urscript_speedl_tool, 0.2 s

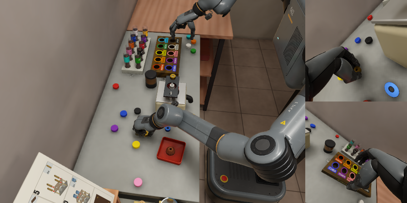R 135 646 967, -1 100 0, -99 -1 16, 73, tips 17 2 123, 28 91 125, 6 91 125, -13 40 67. L -46 825 526, 1 100 0, 93 -1 -36, 16, tips 16 -29 123, 25 -62 125, 6 -62 124, -13 -40 63. Base. Camera 1642, -2 76 65, 100 2 0

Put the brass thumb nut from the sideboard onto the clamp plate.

speedl(in_tool([-0.002, -0.001, 0.000, 0.00, 0.00, 0.00]), a=5) # right
rq_move(61) # right
set_thumb([0.000, 0.000, 0.000]) # right
set_index([0.000, 0.000, 0.000]) # right
set_middle([0.000, 0.000, 0.000]) # right
set_ring([0.000, 0.000, 0.000]) # right
speedl(in_tool([0.002, 0.001, -0.001, 0.00, 0.00, 0.00]), a=5) # left
rq_move(251) # left
set_thumb([0.000, 0.000, 0.000]) # left
set_index([0.000, 0.000, 0.000]) # left
set_middle([0.000, 0.000, 0.000]) # left
set_ring([0.000, 0.000, -0.007]) # left
set_base([0.000, 0.000, 0.00])
